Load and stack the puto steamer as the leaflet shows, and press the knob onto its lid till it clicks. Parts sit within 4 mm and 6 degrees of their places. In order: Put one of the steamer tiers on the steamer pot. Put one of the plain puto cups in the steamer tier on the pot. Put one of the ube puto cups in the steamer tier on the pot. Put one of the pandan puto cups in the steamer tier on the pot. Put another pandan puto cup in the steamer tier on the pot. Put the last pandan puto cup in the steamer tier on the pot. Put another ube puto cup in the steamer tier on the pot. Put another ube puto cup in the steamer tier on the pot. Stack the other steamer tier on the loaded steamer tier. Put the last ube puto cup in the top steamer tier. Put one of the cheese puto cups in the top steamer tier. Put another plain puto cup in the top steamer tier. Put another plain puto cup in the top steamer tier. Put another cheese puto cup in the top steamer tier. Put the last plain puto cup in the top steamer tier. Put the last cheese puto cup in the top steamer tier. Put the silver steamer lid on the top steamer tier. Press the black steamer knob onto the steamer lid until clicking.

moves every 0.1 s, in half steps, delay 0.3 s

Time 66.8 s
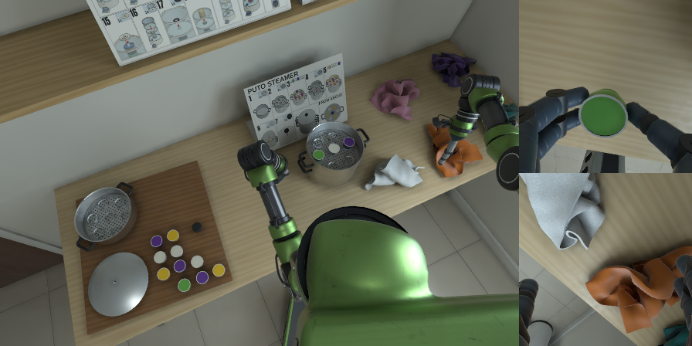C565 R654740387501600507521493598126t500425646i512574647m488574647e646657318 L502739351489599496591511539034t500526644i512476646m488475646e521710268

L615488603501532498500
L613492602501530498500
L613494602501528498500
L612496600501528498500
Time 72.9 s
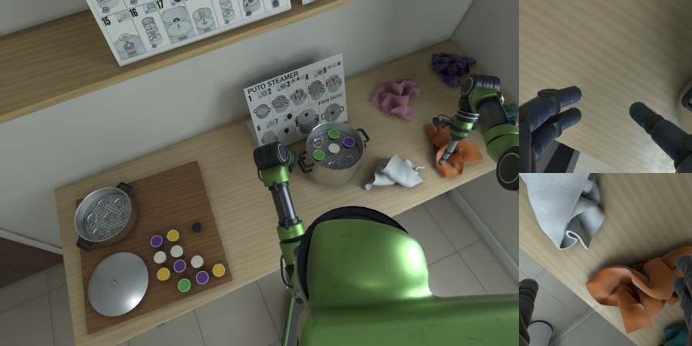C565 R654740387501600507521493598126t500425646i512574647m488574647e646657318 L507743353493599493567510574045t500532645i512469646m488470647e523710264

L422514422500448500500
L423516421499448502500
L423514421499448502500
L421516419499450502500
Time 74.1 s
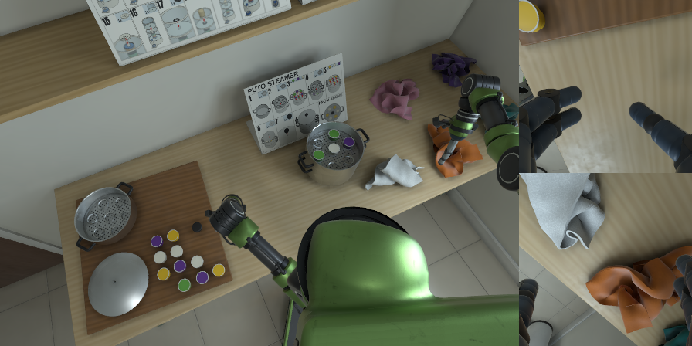C565 R654740386501600507521493598126t500425646i512574647m488574647e646657318 L469751315501600491489509599045t500532645i512469646m488470647e536710249

L401518403499450502500
L398520400499450502500
L398522397499452502500
L396526396499454502500
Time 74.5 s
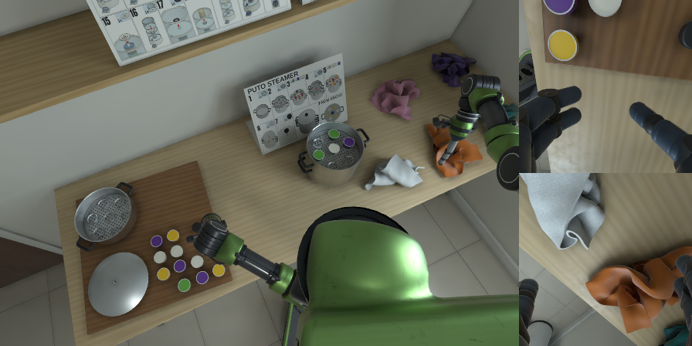C565 R654740387501600507521493598126t500425646i512574647m488574647e646657318 L455753301504600492462509592045t500532645i512469646m488470647e536710252

L398532397499458502500
L403538404499464502500
L419544420499472502500
L439548439499480502500
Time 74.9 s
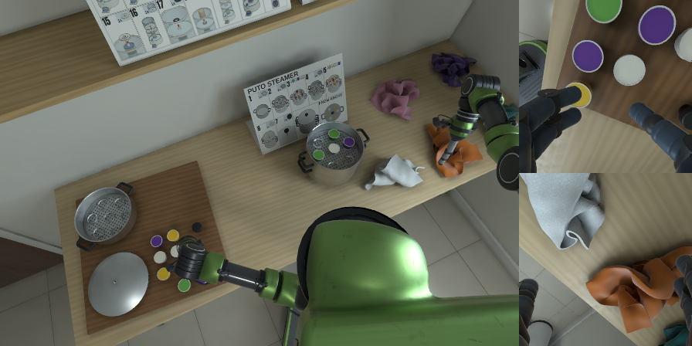C565 R654740387501600507521493598126t500425646i512574647m488574647e646657318 L439757286506600494438509578045t500532645i512469646m488470647e530710256

L462542461499488502500
L481528479
hold
hold
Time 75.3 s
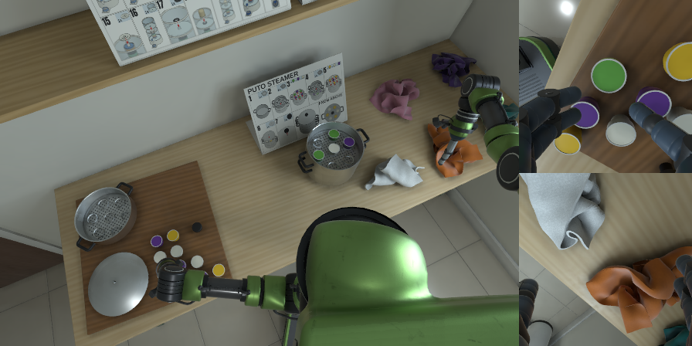C565 R654740386501600507521493598126t500425646i512574647m488574647e646657318 L425764272507600495426509566045t500532645i512469646m488470647e520710257

hold
hold
L503518497
L503538497
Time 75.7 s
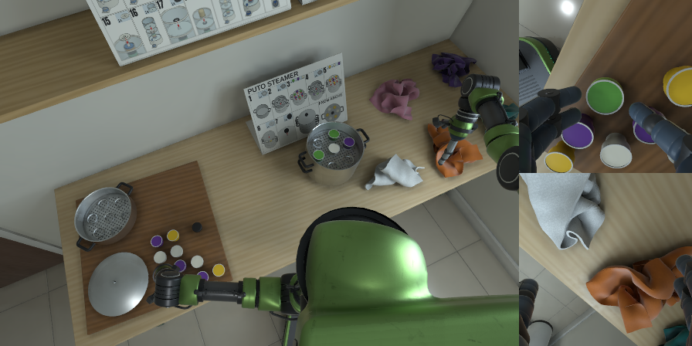C565 R654740386501600507521493598126t500425646i512574647m488574647e646657318 L422768270507600494424509564045t500532645i512469646m488470647e518710257

L504550495
L503548497
L503532497
hold
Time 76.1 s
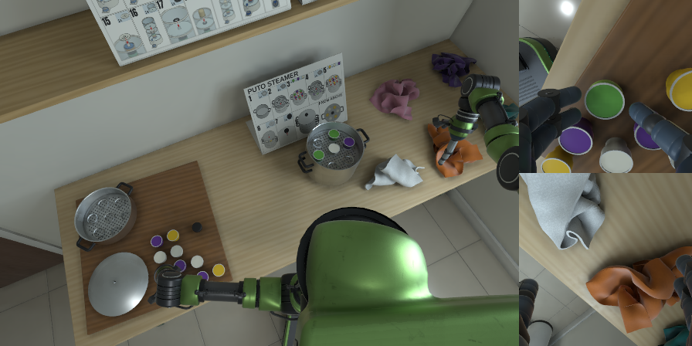C565 R654740386501600507521493598126t500425646i512574647m488574647e646657318 L423771270507600494424509564045t500532645i512469646m488470647e518710257

hold
hold
L501500498
hold
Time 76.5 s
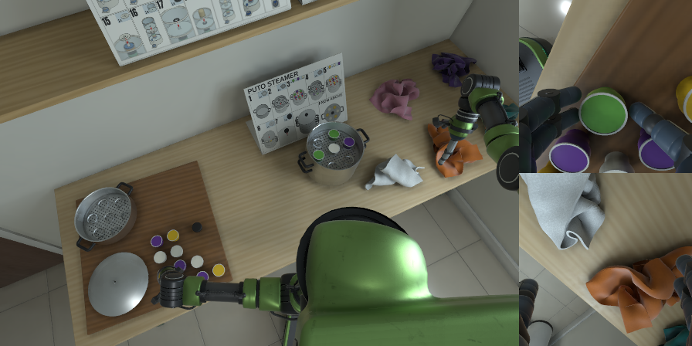C565 R654740386501600507521493598126t500425646i512574647m488574647e646657318 L423776269507600494424509564045t500532645i512469646m488470647e518710257

Lt500495500i500504500m500505500
hold
Lt500495500i500504500m500505500
Lt500499500i500501500m500501500
Lt500496499i500502500m500504499
Lt500493498i500505499m500506498
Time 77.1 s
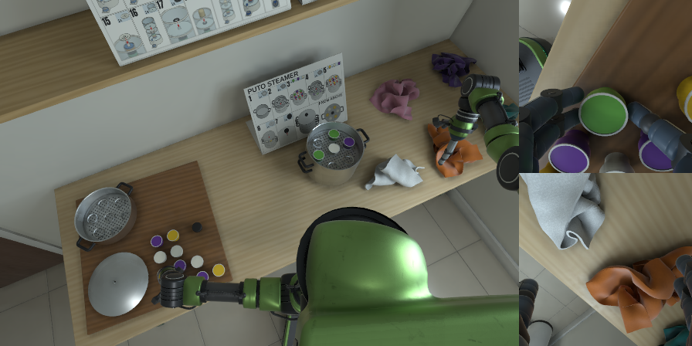C565 R654740386501600507521493598126t500425646i512574647m488574647e646657318 L423776270507600494424509564038t500528645i512472646m488473647e518710257

L501486498t500491498i500506499m500507498
L501466498t500491498i500507499m500509498
L503436500
L507408501t500491497
